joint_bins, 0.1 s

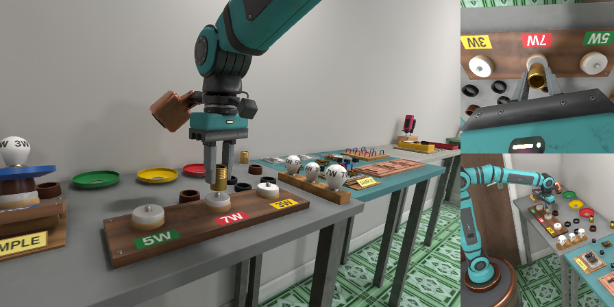R joints -4 -2 114 0 68 -11, 612 33 840, -1 0 -100, -26 97 0, 31. Camera 226 237 978, 84 -50 -21, -50 -87 5

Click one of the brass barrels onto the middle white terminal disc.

128 128 129 128 126 128 0
